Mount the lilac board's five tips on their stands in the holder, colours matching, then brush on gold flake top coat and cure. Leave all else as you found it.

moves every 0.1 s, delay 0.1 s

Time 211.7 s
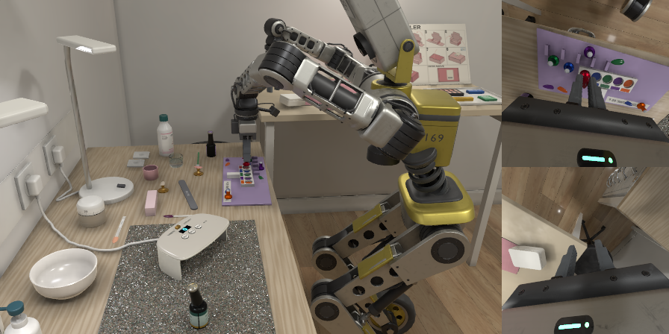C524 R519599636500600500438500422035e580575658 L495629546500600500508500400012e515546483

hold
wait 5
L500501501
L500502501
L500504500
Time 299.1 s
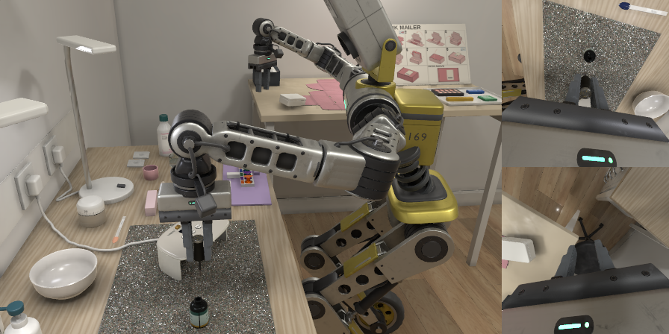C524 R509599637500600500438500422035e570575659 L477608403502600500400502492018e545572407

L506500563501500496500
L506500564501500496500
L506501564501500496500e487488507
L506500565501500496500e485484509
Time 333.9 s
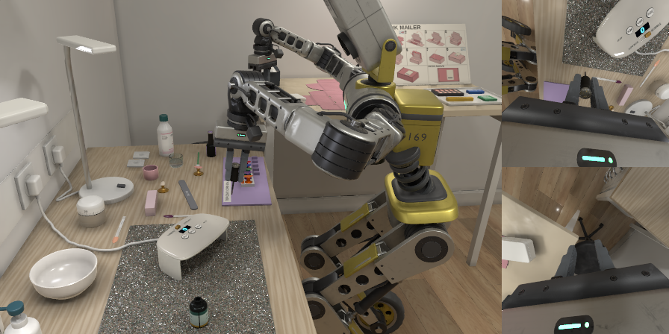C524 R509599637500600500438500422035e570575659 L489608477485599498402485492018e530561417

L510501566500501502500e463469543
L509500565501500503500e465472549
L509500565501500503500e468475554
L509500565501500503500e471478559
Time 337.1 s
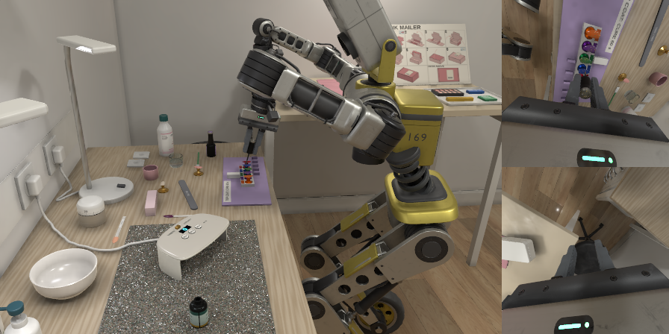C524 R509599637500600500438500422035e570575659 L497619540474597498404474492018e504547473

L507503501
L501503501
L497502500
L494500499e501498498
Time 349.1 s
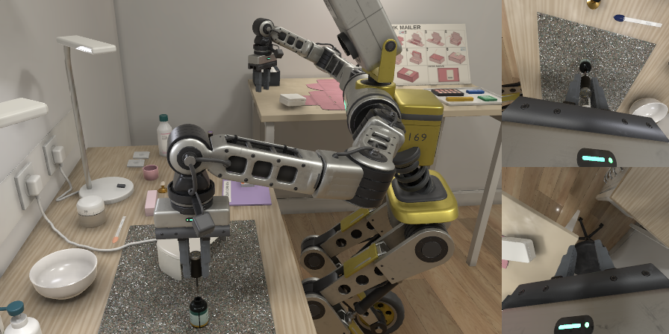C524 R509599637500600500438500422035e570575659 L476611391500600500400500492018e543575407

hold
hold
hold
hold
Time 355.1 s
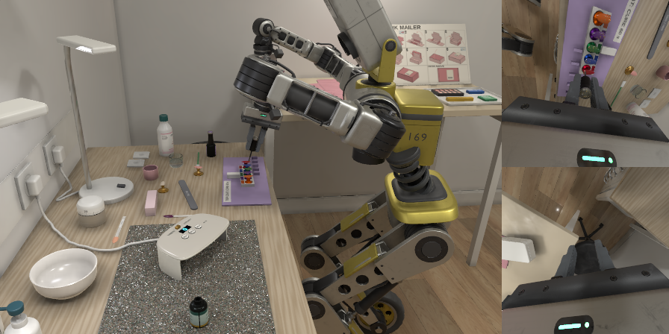C524 R509599637500600500438500422035e570575659 L498620547475597498404474492018e501552478

L495499499
L500497500
L507498501e503494503
L511500501
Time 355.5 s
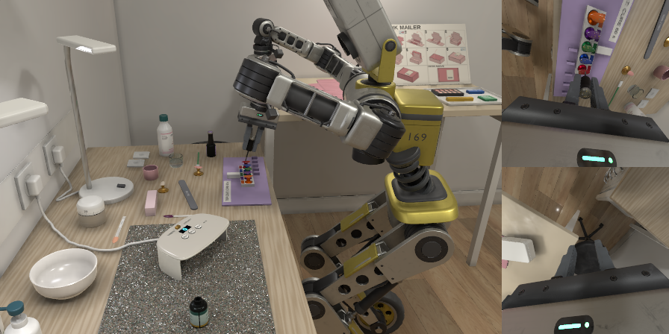C524 R509599637500600500438500422035e570575659 L497619546474597498404474492018e502551478

L508503501
L502504500
L496502500
L493500499
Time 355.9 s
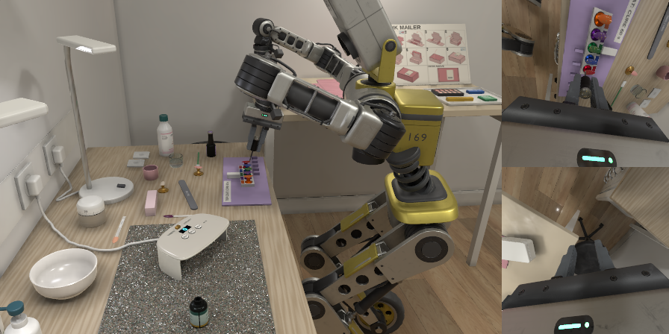C524 R509599637500600500438500422035e570575659 L499620547474597498404474493018e502551479

L492500499
L493500499
L495501499
L498501500
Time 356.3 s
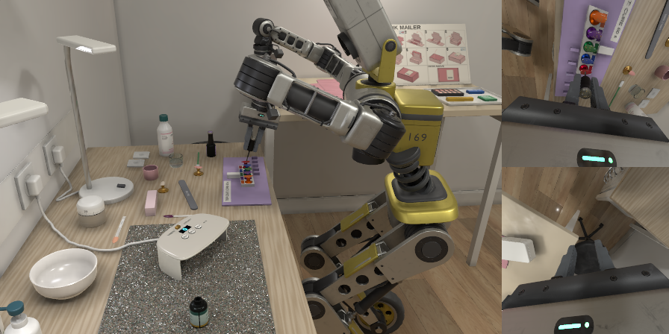C524 R509599637500600500438500422035e570575659 L497620546474597498404474492018e502551478

hold
hold
hold
L498498500500500497500
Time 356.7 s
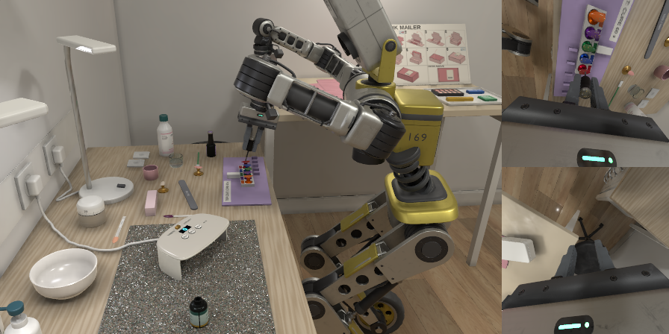C524 R509599637500600500438500422035e570575659 L496620546474597498404474492018e502551478

L497497500501500493500
L495497499502500489500
L493499499502500485500
L492501499501500483500
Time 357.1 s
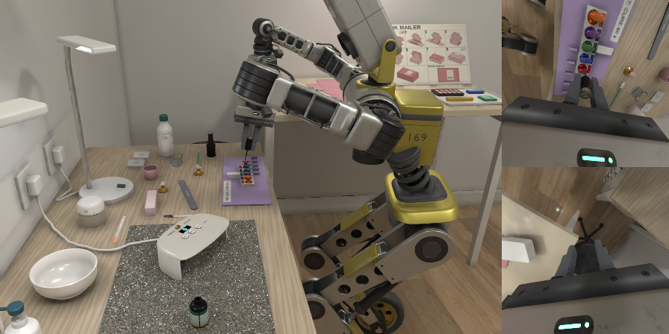C524 R509599637500600500438500422035e570575659 L495619546487599499401487492018e500555475

L492501500501500483500
L492500500502500484500
L492500499502500484500
L493500499501500486500
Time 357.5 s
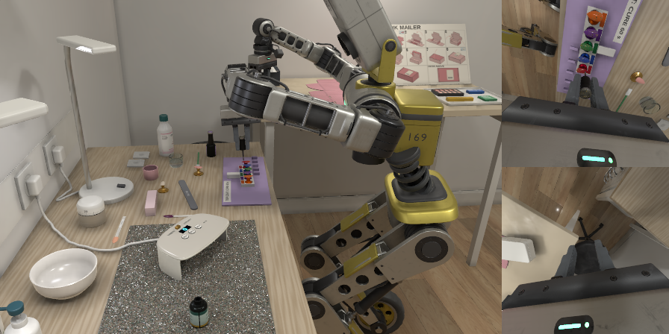C524 R509599637500600500438500422035e570575659 L491619546515599502401515492018e498563475

L495501499501500489500e497509505
L498503500501500494500e499503502
L500505500500500498500
L503503500
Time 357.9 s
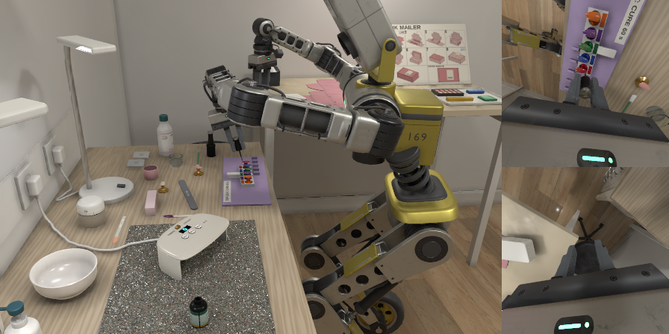C524 R509599637500600500438500422035e570575659 L489620546526597502404526492018e497565476

L505500501
L506500501
L506499501
L504498500
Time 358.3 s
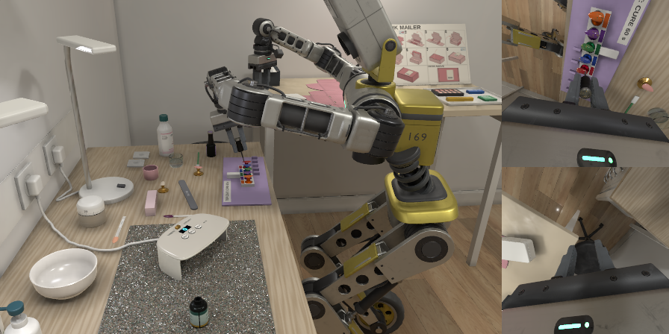C524 R509599637500600500438500422035e570575659 L492620546525597502404526492018e497565476

L500497500
L494498499
L491501499
L494504499
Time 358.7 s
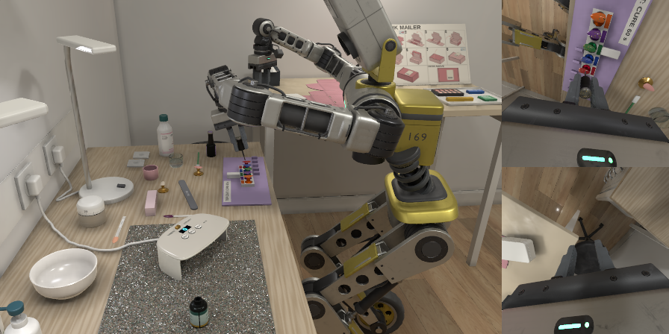C524 R509599637500600500438500422035e570575659 L490619546526597502404526492018e497565476

L499504500
L503502501
L505500501
L506499501
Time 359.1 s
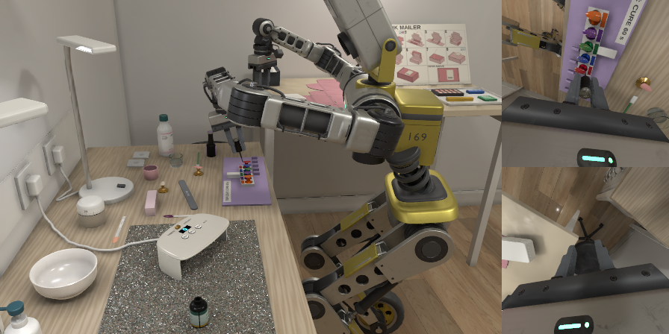C524 R509599637500600500438500422035e570575659 L490620546525597502404525492018e497565476

L506500500
L504500500
hold
hold
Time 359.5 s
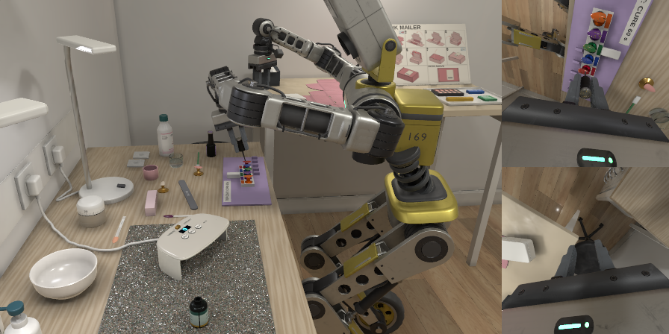C524 R509599637500600500438500422035e570575659 L492620546526597502404526492018e497565476

hold
L500494500
L500486499
L499474493
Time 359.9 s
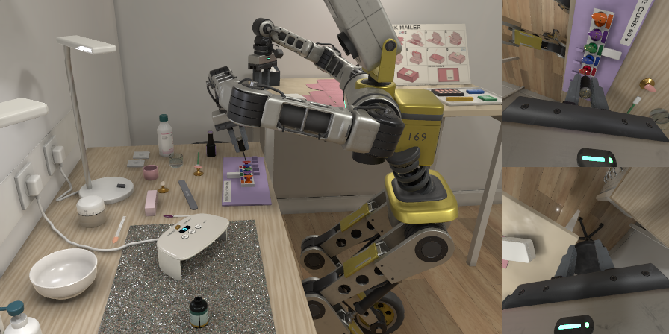C524 R509599637500600500438500422035e570575659 L492617546526597502404526492018e497564475

L498468482500500501500e506483484
L497477462500500502500e508486466
L496490445500500502500e510494450
L494497436500500502500e514501443
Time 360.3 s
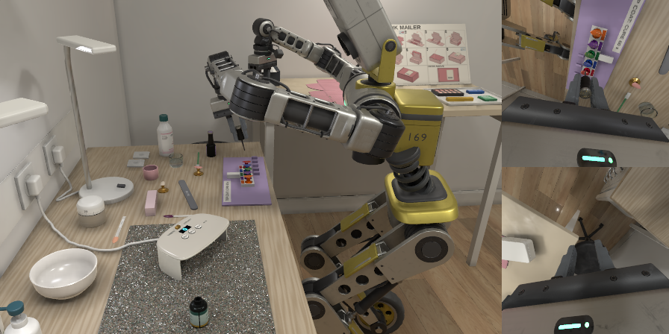C524 R509599637500600500438500422035e570575659 L490608531523597502403523492018e500559461

L494499435499500503500e518504445
L494500435499500503500e522506448
L494501435499500503500e526507450
L494501435499500503500e529509454
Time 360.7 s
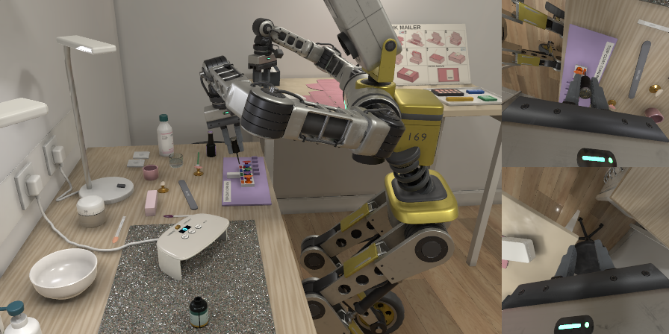C524 R509599637500600500438500422035e570575659 L488608506519598502402519492018e510561437

L494500435499500503500e531510458
L494500435499500503500e532513462
L494500435499500503500e533512467
L494500435499500503500e534511471
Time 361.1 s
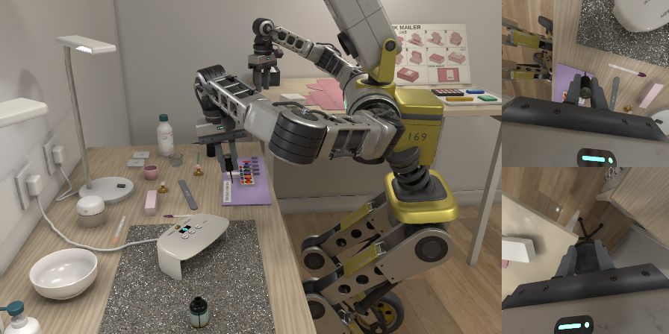C524 R509599637500600500438500422035e570575659 L485608478515599502401515492018e524567420

L494500435499500503500
L494500435499500503500
L494500435498500503500
L494500435498500503500
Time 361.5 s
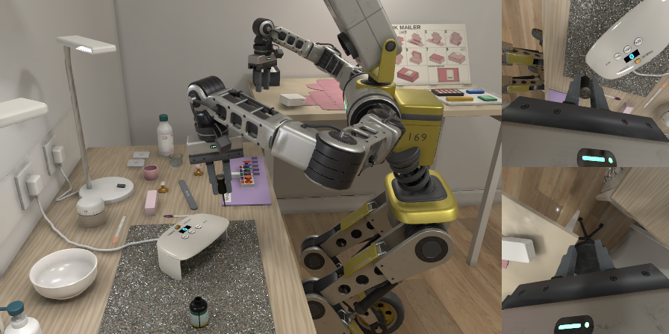C524 R509599637500600500438500422035e570575659 L482608446510600501401510492018e537572411

L494500434499500503500
L493500434499500503500
L493500435499500504500
L493500435499500504500
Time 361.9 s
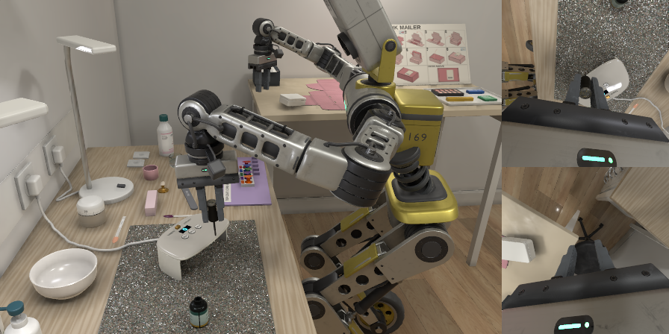C524 R509599637500600500438500422035e570575659 L479608421506600501401506492018e544576407

L494500436499500504500
L494502444
L494505454499500502500e495495503
L495509472
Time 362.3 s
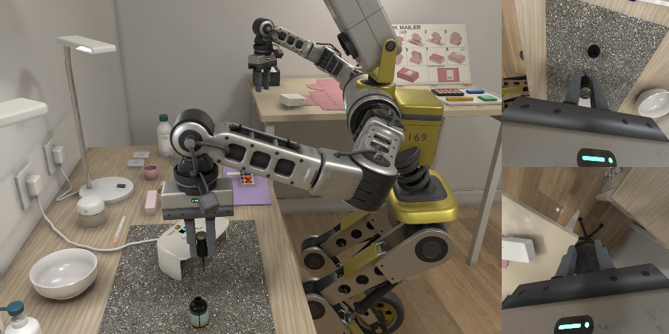C524 R509599637500600500438500422035e570575659 L477609394501600501400502492018e543575407

L497510489
L498508498499500501500
hold
hold
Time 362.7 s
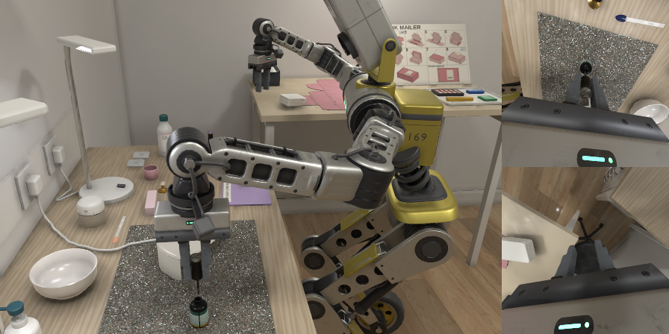C524 R509599637500600500438500422035e570575659 L476613391500600500400500491018e544576407

hold
hold
hold
hold
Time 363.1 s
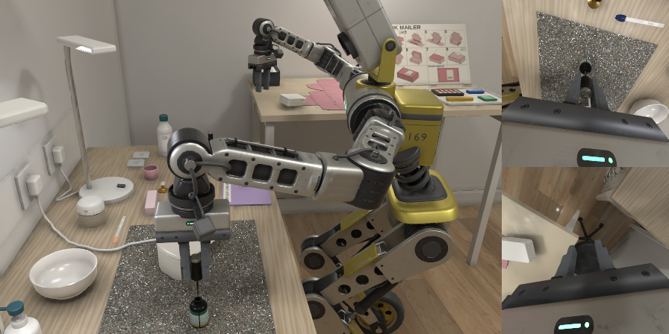C524 R509599637500600500438500422035e570575659 L476612391500600500400500491018e544576407

L500502501
L499504501
L499506500
L500506500
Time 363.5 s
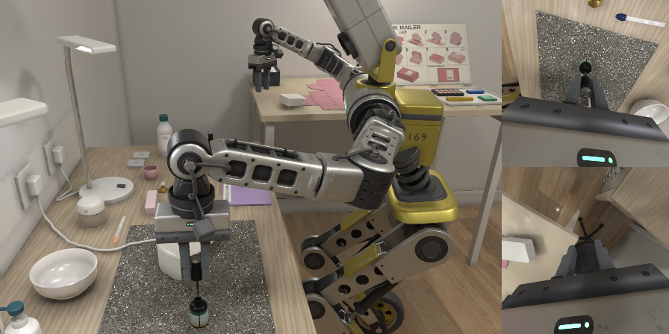C524 R509599637500600500438500422035e570575659 L476614391500600500400500492018e544576407

L501505500
L500504500
L500503500
hold
